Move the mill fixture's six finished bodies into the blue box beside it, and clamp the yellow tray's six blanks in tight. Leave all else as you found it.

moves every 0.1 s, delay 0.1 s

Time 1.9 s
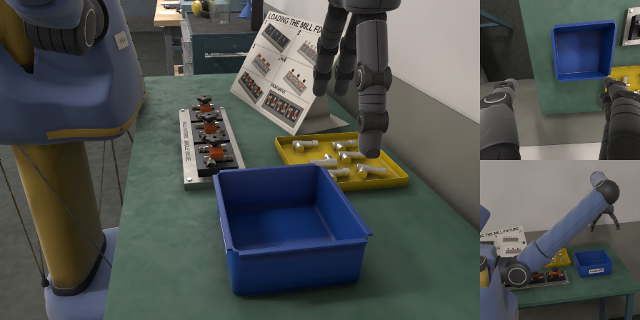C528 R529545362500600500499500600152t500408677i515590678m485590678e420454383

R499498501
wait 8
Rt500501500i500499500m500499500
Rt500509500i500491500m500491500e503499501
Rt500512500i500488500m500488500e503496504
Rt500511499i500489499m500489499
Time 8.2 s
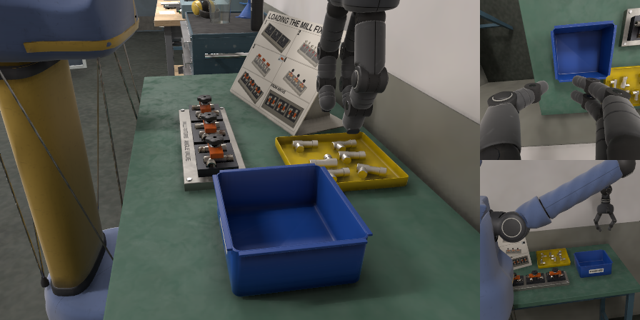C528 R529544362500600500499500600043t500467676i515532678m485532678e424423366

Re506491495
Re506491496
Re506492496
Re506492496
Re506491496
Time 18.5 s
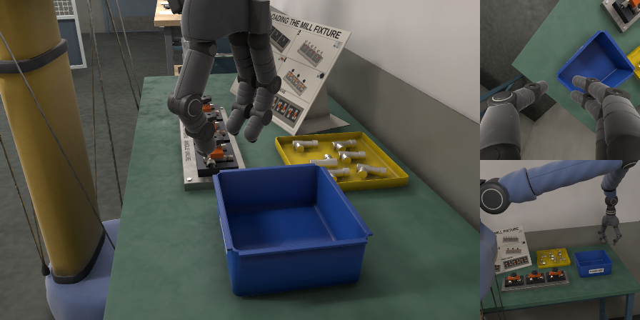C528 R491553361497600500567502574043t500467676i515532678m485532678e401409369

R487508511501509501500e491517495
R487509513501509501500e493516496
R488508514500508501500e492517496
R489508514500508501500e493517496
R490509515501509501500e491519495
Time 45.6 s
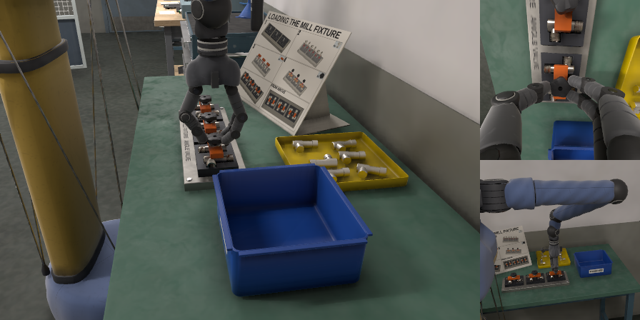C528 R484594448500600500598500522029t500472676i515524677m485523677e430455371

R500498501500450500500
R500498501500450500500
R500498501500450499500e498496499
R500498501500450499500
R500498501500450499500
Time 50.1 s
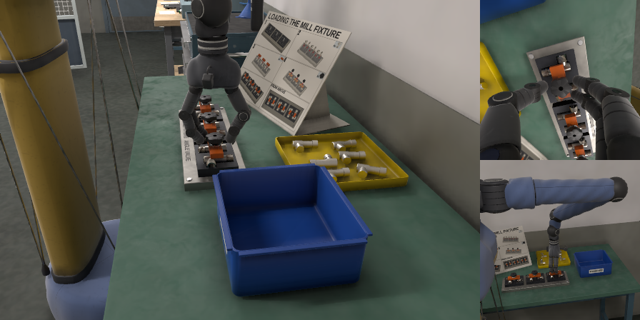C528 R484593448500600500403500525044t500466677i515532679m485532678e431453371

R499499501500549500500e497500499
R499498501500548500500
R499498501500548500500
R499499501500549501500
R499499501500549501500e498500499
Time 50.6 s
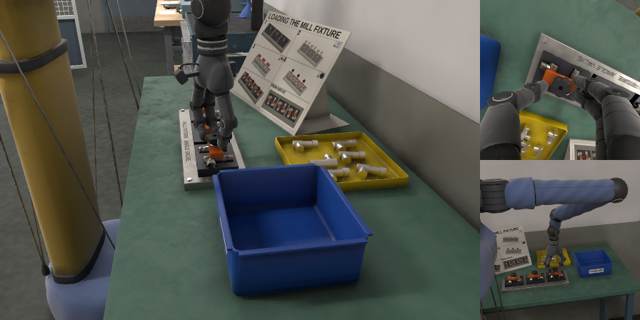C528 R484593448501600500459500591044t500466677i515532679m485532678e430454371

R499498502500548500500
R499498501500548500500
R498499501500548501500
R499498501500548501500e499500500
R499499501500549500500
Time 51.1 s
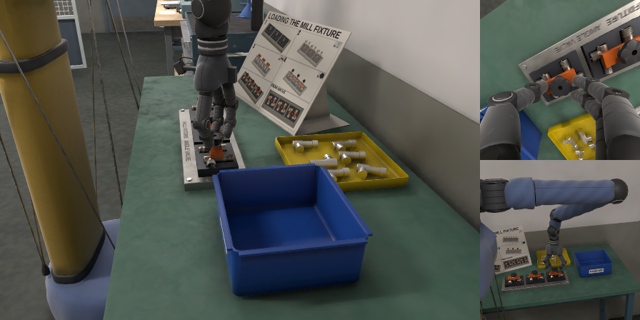C528 R484593448500600501545500589044t500466677i515532679m485532678e430455371

R500499501500549500500
R499498501500548500500e498499500
R499498501500548501500
R499498502500548501500
R498499502500549500500
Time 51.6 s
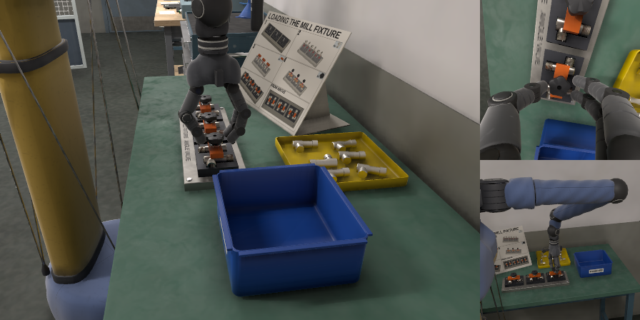C528 R485593448500600500598500521044t500466677i515532679m485532678e430455371

R498499501499545500500
R499498501500540500500t500501500i500498500m500499500
R499499501500531500500t500510500i500490500m500491500e499497499
R499499501500521500500t500503499i500497499m500498499
R500498501500512500500t500509497i500493498m500493498
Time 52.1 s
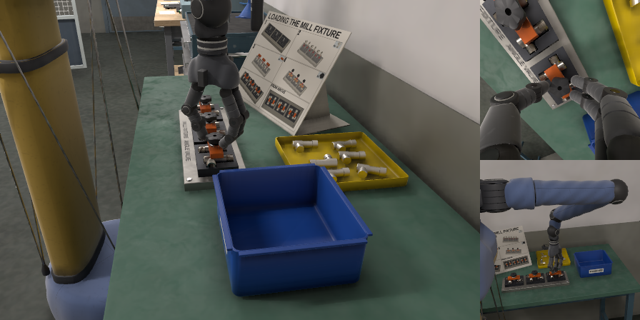C528 R484594448500600500588500452035t500470677i515527679m485528678e430456371

Rt500515495i500491497m500491497
Rt500519493i500488496m500488496
hold
Rt500520493i500488496m500489497
R500498501500494500500t500519494
R500498501500486500500
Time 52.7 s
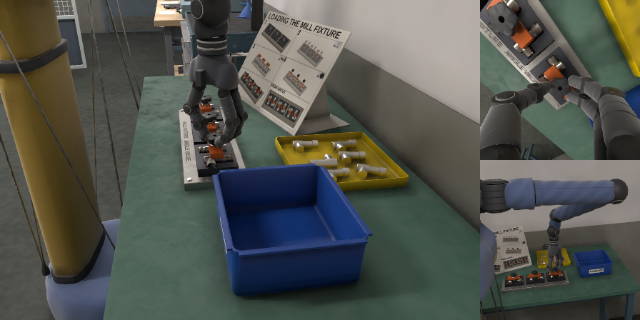C528 R484594448500600500584500446029t500472676i515524677m485523676e430455371

R501498501500475500500
R501498501500464499500
R500498501500456499500
R500498501500452499500
R500498501500450499500e499496500
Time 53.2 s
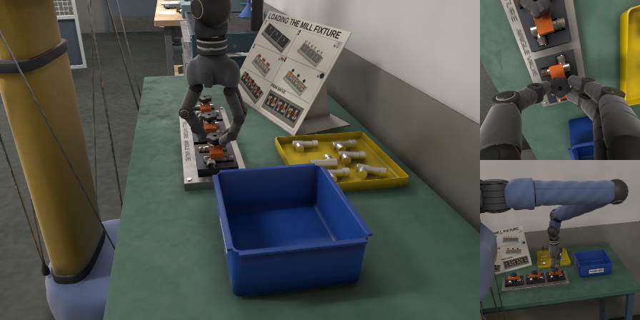C528 R484594448500600501600500492028t500472676i515524677m485523676e429456370

R501498501500450499500
R501498501499450500500
R500498501499450500500
R500498501500449499500
R500498501500450499500e497498499
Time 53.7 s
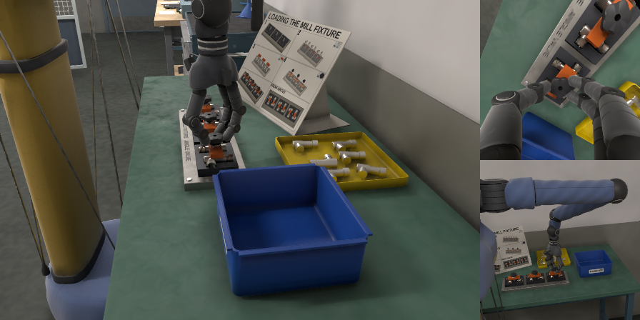C528 R484594448500600500568500573028t500472676i515524677m485523677e431455371

R500498501500450499500
R500498502500450500500
R500498502500450500500e499498499
R500498502500450499500
R499498502500450499500
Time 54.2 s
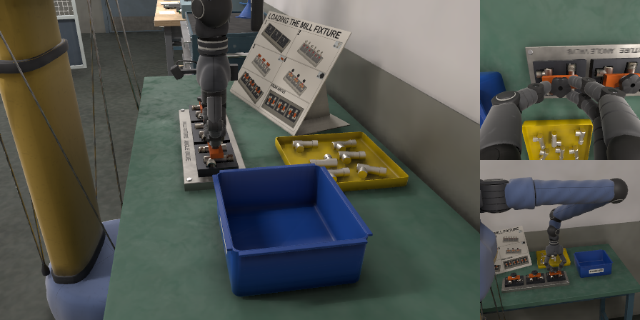C528 R484593448500600500485500599028t500473676i515524677m485523677e431454371

R499498501500450499500e498498500
R499498501500450500500
R499498501500451500500
R499498501500451499500
R499498501500451499500e498497499
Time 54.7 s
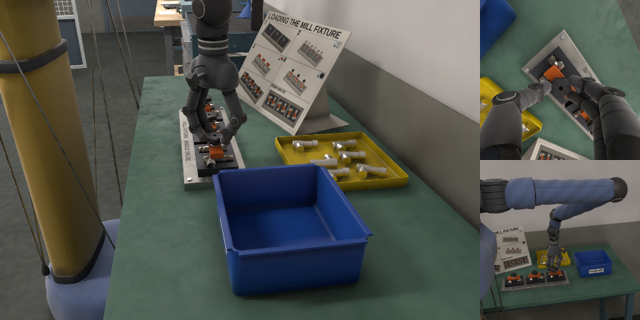C528 R484593448500600500413500549028t500473676i515524677m485524677e431454371

R499498501500451499500
R499498501499451499500
R499498501499451499500
R499498500500451500500e498498499
R499498500500451500500
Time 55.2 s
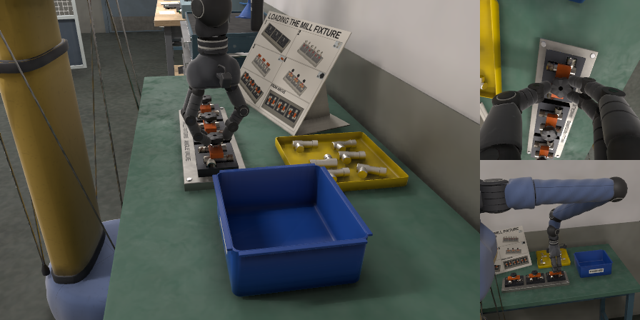C528 R484593449500600500408500462028t500473676i515524677m485524677e432453371

R499498500500451499500
R499498500500451499500e498496499
R499498500500451499500
R500498500500451499500
R500498500500452500500
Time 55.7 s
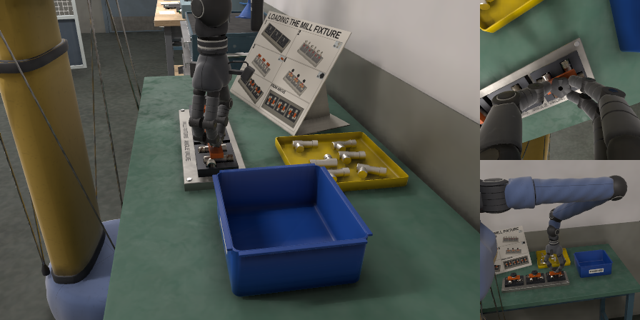C528 R484593449500600500473500404028t500473676i515524677m485524677e432452371

R500498500500455500500
R500498500500461499500t500514495i500490497m500491497e498497500
R500498500500471499500t500505498i500497499m500497499
R501498500500482500500t500499500i500501500m500501500
R500498500500496500500t500499500i500502500m500502500
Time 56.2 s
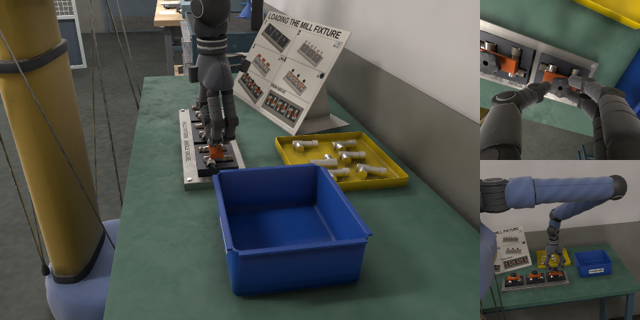C528 R484593448500600500545500411029t500472676i515524677m485523677e433451371

R500498501500509500500t500498500i500504500m500504500
R499498501500523500500t500498499i500505500m500505500
R499498501500534500500
R499499501500543500500t500498500i500502500m500502500
R499499501500547500500t500499500e498500500
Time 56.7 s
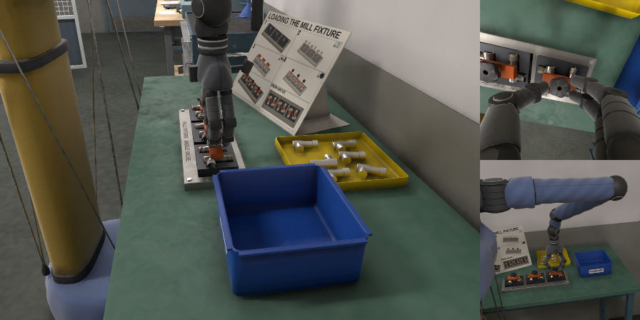C528 R484593448500600501523500403039t500468676i515529677m485528677e432452371

R499499501499549500500i500501500m500501500
R500498502499549500500i500502501m500502501
R499498502500549501500m500502501
R499498501500549500500t500500501m500502501
R498499500500549500500i500501500e495501499
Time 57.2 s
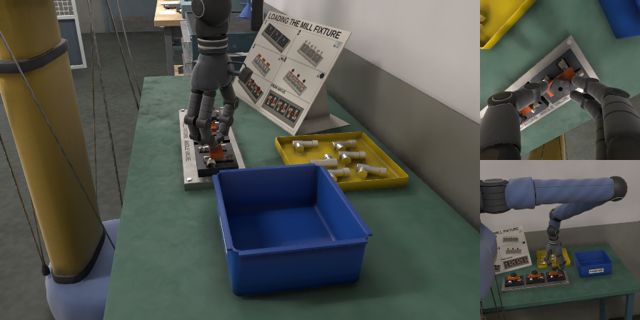C528 R484593448500600500439500421042t500467676i515531678m485531678e432453371

R498499501500549500500
R500498501500549500500m500501500
R499499501500549500500e498500500
R499499501500548500500
R499498502500546500500
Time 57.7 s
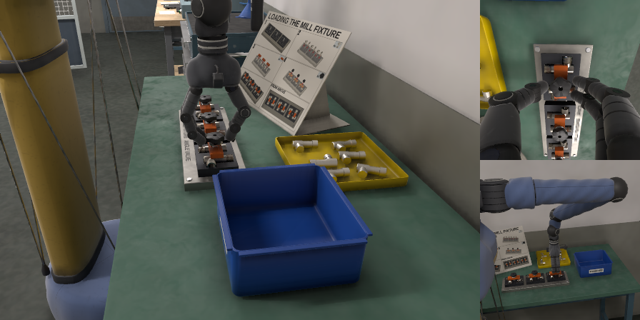C528 R484593448500600500400500499043t500467677i515532678m485532678e431453371

R499498501500542501500
R499498501500534501500t500509500i500492500m500492500
R499499501500523500500t500503499i500499500m500499500
R499499501500513500500t500509498i500494499m500494499
R499498501500505500500t500501500i500495500m500495500
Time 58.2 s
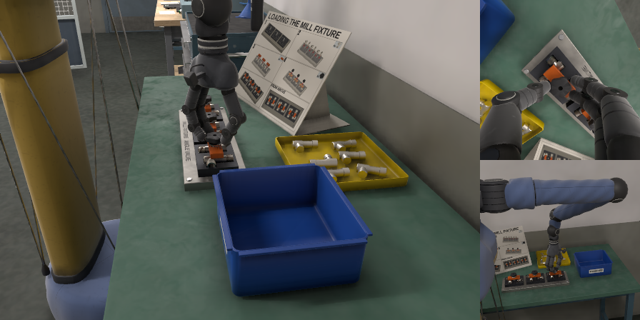C528 R484593448500600500421500562034t500471677i515528678m485528678e430454371

Rt500499500i500496500
Rt500502499i500499500m500499500
R499499501t500511497i500495498m500495498
R499499501500496500500t500518494i500490496m500490496
R499498501500488500500t500520493i500487496m500487496e499498500
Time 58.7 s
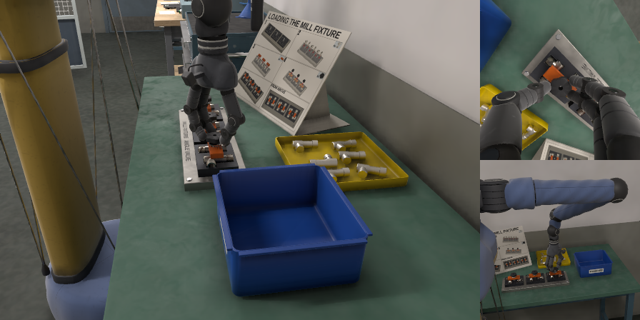C528 R484593448500600500424500565030t500473676i515525678m485525678e430454371

R498498501500478500500
R498498502500469499500t500519493i500487496m500487496
R498498501500461499500e498498500
R498498501500454500500
R498498501499451500500
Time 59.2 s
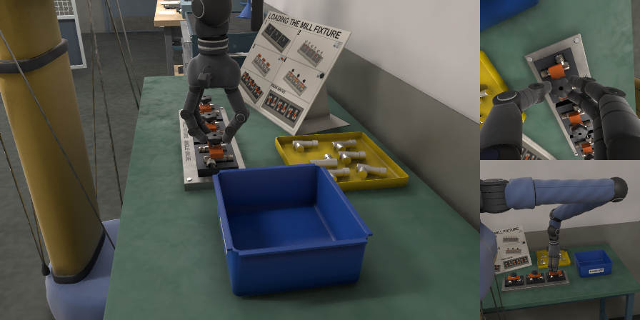C528 R485593448500600501402500518028t500474676i515525677m485525677e431453371

R498498501500450499500
R498498500500450499500e498496500
R498498500500450499500
R499498500500450499500
R499498500500450500500
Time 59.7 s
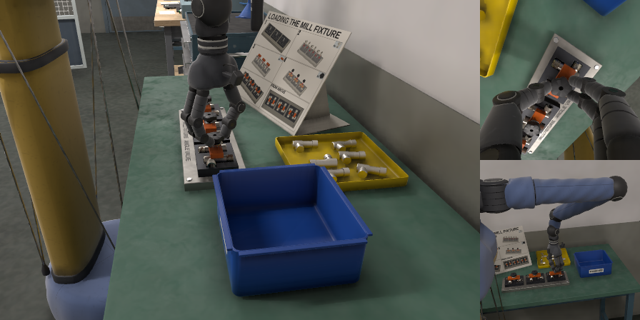C528 R484593449500600501425501434028t500474676i515525677m485524677e432452371

R499498499499450500500
R499498499499450499500e498496498
R500498499500451499500
R500498499500456499500
R500498500500463500500
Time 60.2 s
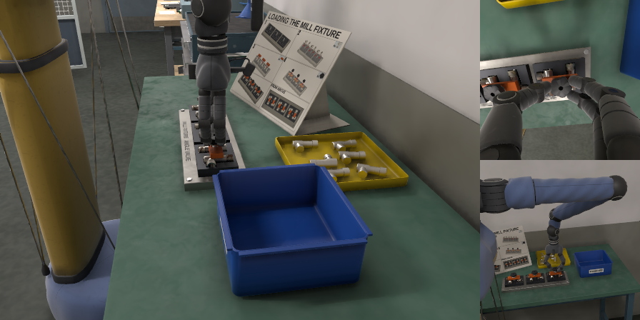C528 R484593449500600500505500400028t500473676i515524677m485524677e432452371

R500496500500473500500
R500495500500482500500
R500495500500491499500
hold
hold
